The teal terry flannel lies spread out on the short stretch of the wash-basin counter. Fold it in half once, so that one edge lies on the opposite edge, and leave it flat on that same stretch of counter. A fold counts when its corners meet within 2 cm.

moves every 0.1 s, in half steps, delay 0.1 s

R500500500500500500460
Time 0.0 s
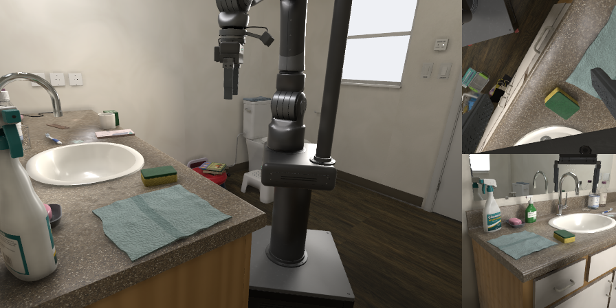C518 R506519434500600500488500401110e557429515

R500502486500494500460
R499504462502488500460
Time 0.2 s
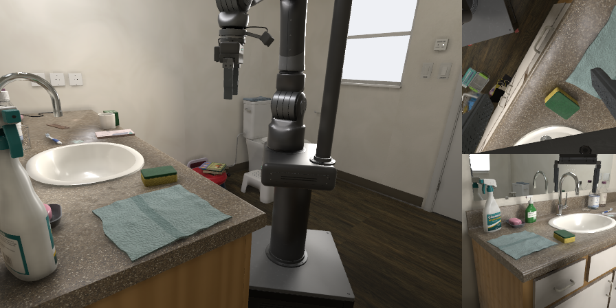C518 R506519433500600500489500401110e556429514

R496512432504478501500
R495520410505470503460
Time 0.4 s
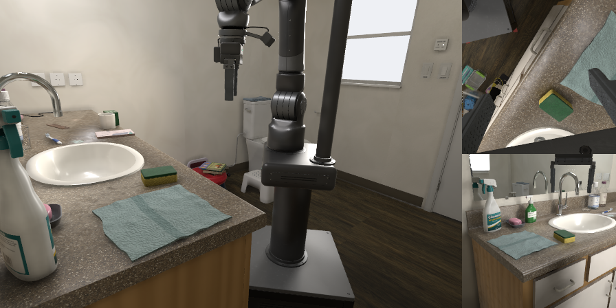C518 R505520426500600501496501400097e553430509

R493530400505464503460
R494540397506464501460
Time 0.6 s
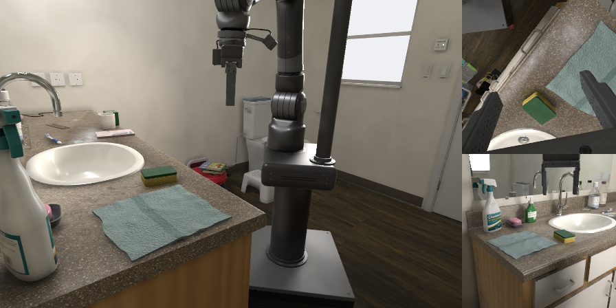C518 R505523416498600503508503400079e549433500

R493552402506464501460
R495562410504464501465
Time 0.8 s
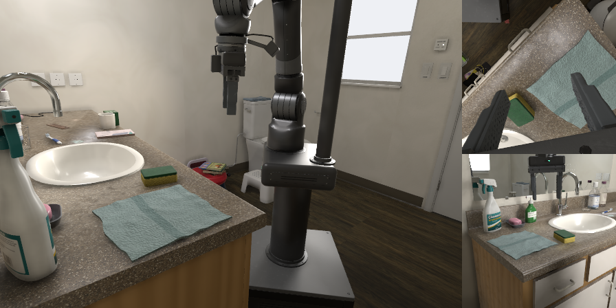C518 R504528406498600506521506402061e544437490

R494572420505464503500
R498582427505464503500
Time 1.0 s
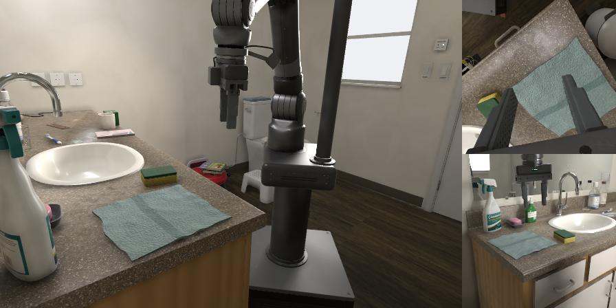C518 R504535397496600507533508406043e540441481

R495590438505464503500
R495596448504464501500
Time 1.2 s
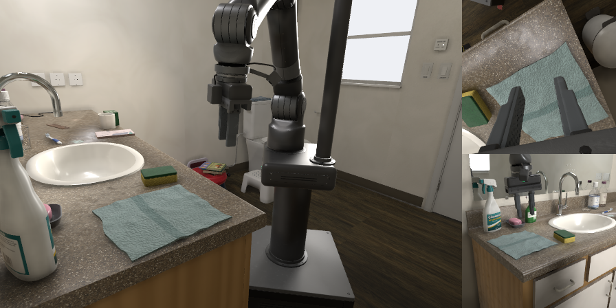C518 R503544391494599509545510411035e537446473

R497594458504466501500
R499588470504470501500
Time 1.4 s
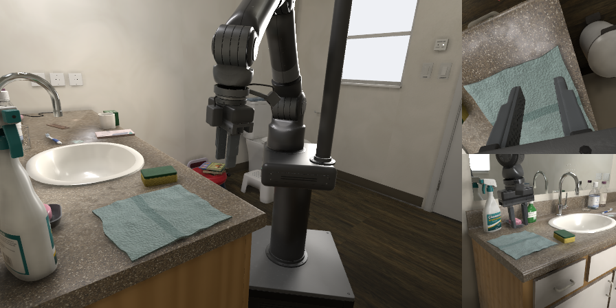C518 R503555386493599510556512418035e534451467

R499570480502476502500
R498552488502482502500
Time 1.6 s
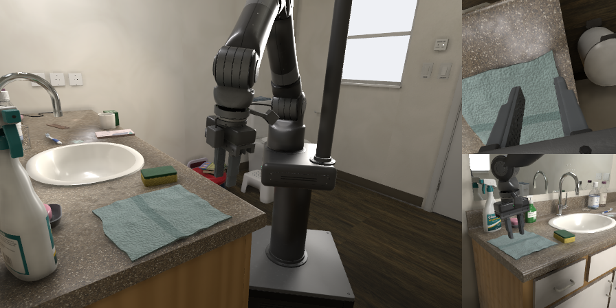C518 R503563384492599510563513424035e533455462

R499530494500488502500
hold
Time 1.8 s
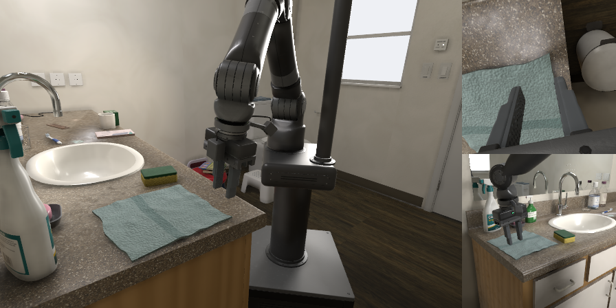C518 R503566383491599510567514427035e532457461

hold
hold
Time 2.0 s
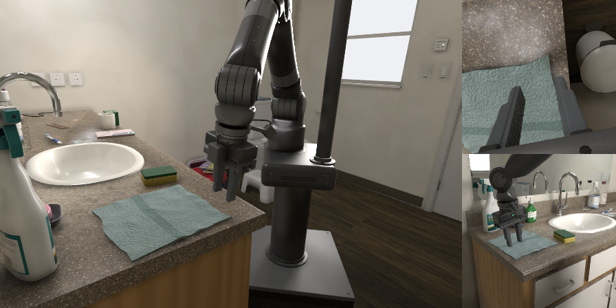C518 R503566383490599510567514427035e532456461

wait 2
R495526497
R491552495
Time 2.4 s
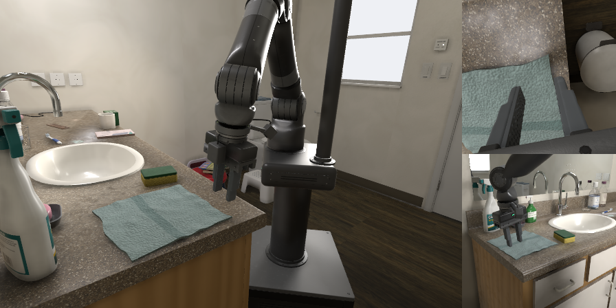C518 R503568383490599510567514427035e532457460

R491568497
R496560499
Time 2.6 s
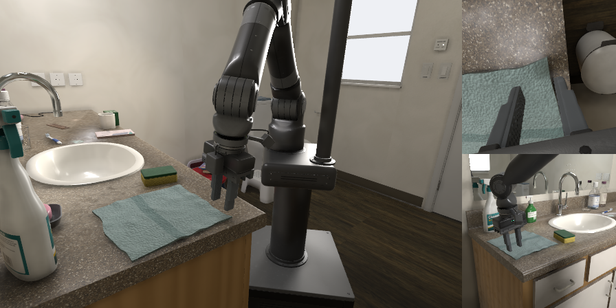C518 R502575383490599510567514427035e530460457

R498540498
hold
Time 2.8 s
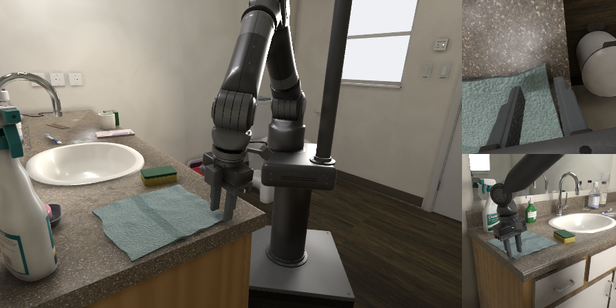C518 R502580382490599510567514427035e529463455

hold
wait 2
R500500502
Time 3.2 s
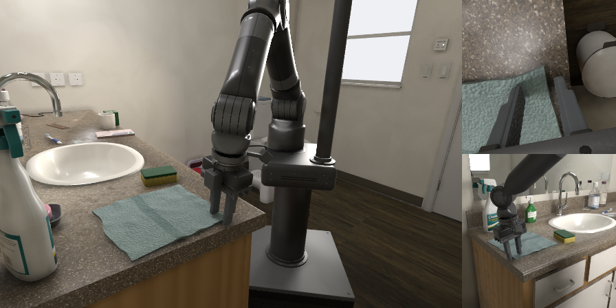C518 R501580382490599510567514427035e529463455

R500504502502500498500
R500508502
R500510500
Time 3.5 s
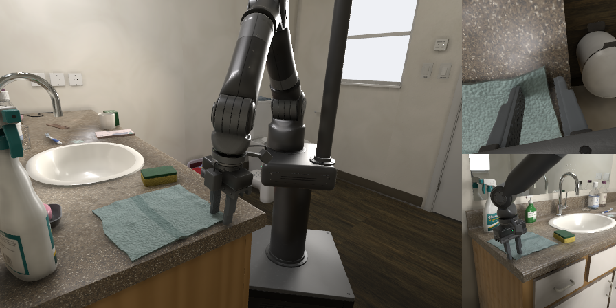C518 R501581383491599511567514427035e529463455

R500500500
hold
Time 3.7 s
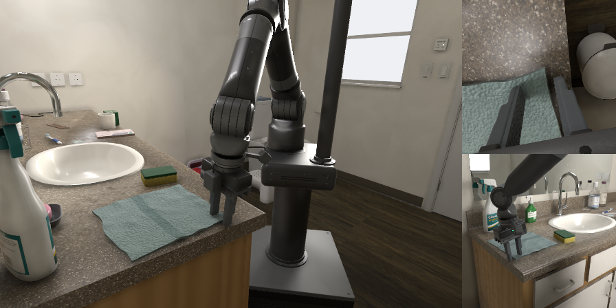C518 R501581383491599511567514427035e529463455

R502500500
hold
hold
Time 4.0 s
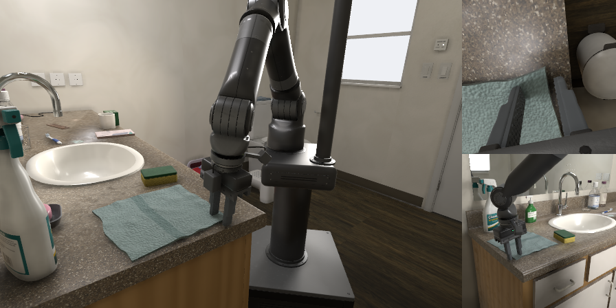C518 R502581383491599511567514427035e529463455

hold
R500500500500500500494
R500502500
R500502500500500500486
R500504502
R498502502500500500479
R497502505
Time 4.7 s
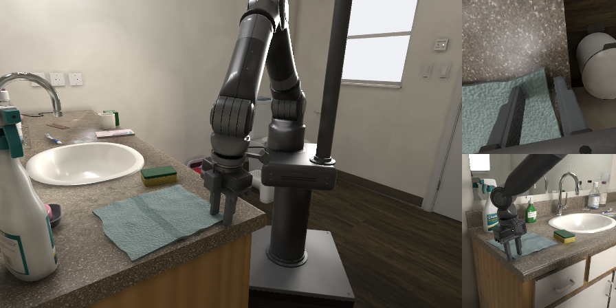C518 R502581383491599510567514427034e529463455

R493502507500500500478
R493500507
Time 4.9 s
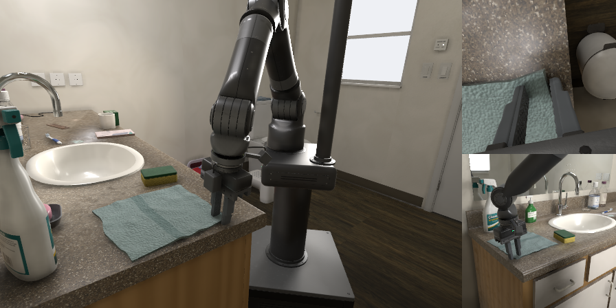C518 R501581383491599511567514427017e529463455

R495500507500500500494
R495500507
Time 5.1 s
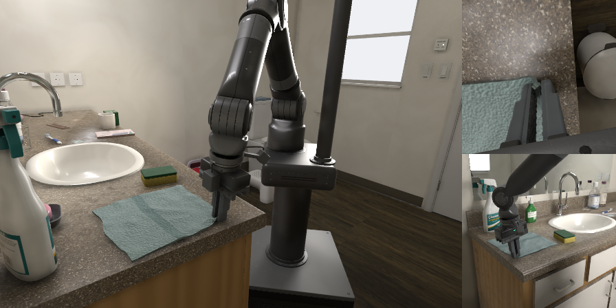C518 R500581384491599510567514427005e528463456

R495500507
R495500507
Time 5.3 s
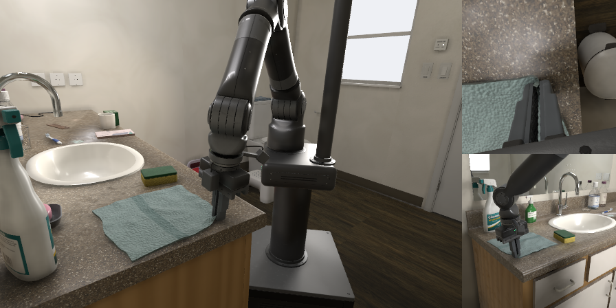C518 R500581384491599510567514427005e528462456

R495498505
hold
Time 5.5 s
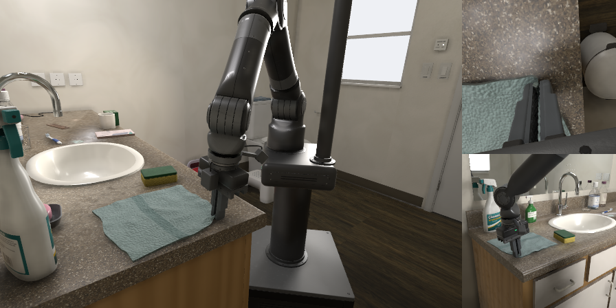C518 R500581385491599510567514427005e528462456

hold
R500500500
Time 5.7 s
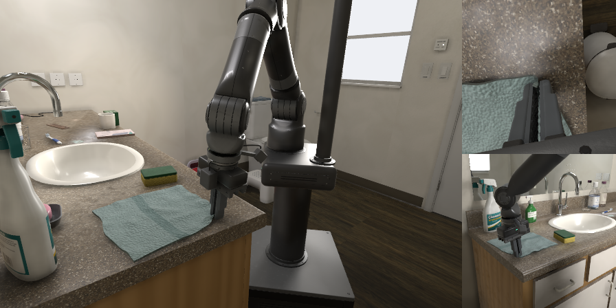C518 R499581385491599510567514427005e528462456

hold
R498498502
R495488505490500492500
R492476512479500483500
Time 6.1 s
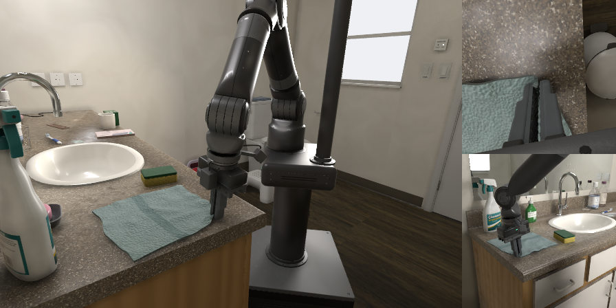C518 R499580385492599510567513427005e527461458

R480462524474500480500
R474452535476500480500
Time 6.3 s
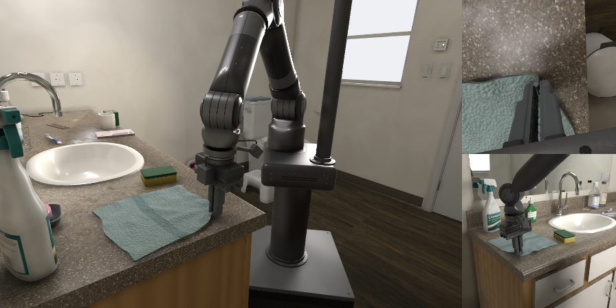C518 R498578387498600501568502426005e523457465

R465448545476500478500
R464450551476500478500
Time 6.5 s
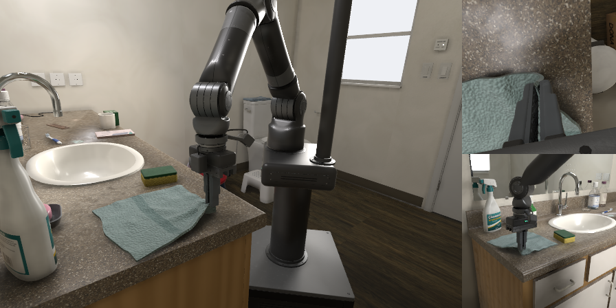C518 R495572391506600493567491426005e519453473

R459460554476500478500
R459472556478498479500
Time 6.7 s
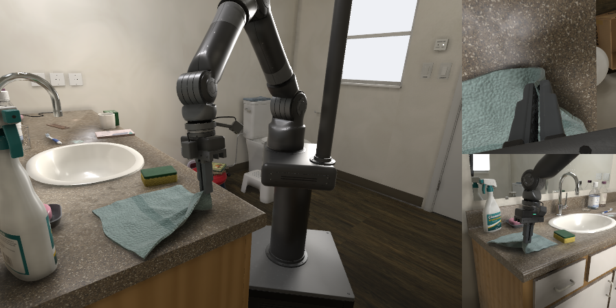C518 R491567396513598485566480428005e514451482

R457488558485500484500
R459502556490500490500
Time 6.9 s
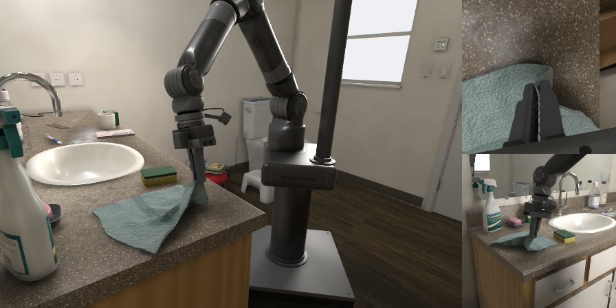C518 R486565402520595477565470430005e510450490

R461518554
R462530551
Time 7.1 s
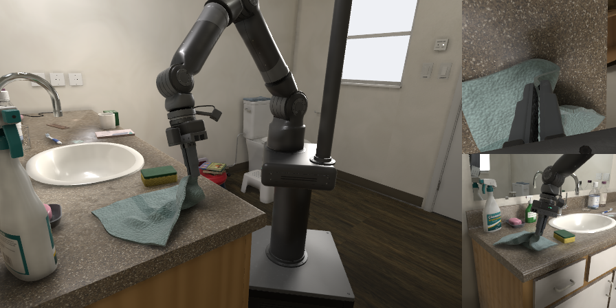C518 R482566408523594475564466431005e507450493

R471532542
R476528535
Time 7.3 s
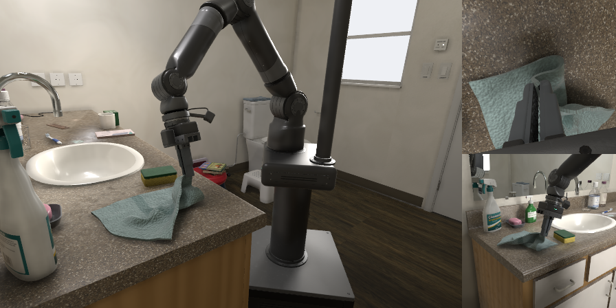C518 R478569413523594475564466431005e505451495

R485518521
hold
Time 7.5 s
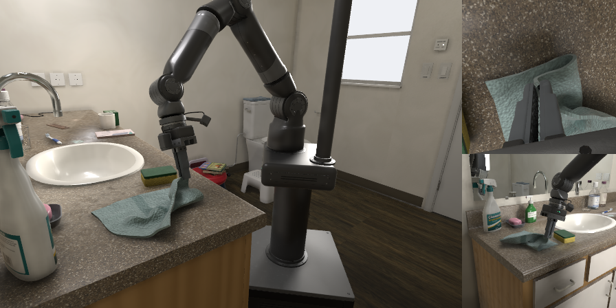C518 R476572416523594475564466431005e504452496

hold
hold
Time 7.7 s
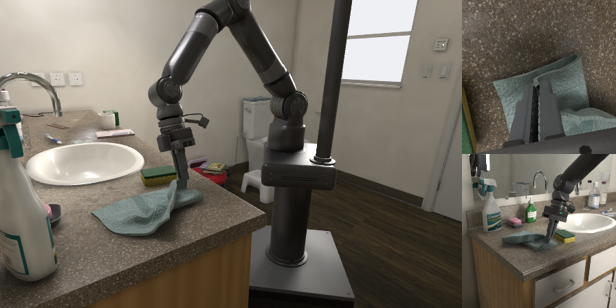C518 R476572416523594475564466431005e504452496

hold
hold
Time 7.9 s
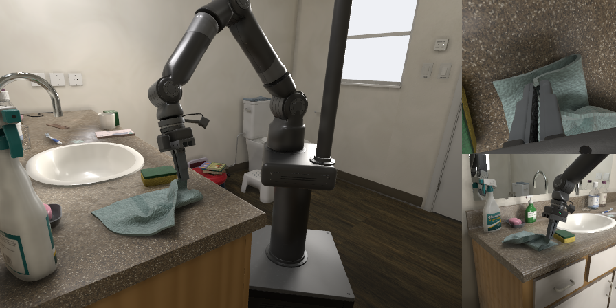C518 R476572416523594475564466431005e504452496

hold
hold
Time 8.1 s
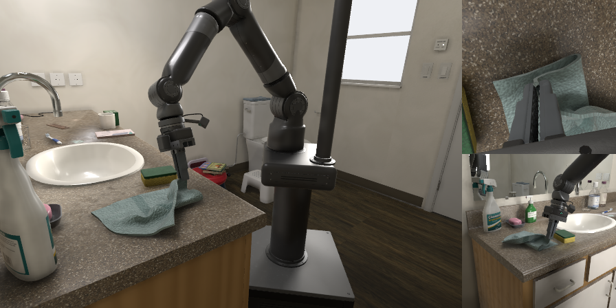C518 R476572416523594475564466431005e504452496

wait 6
R504512501
R509524503500500500514
R509528503
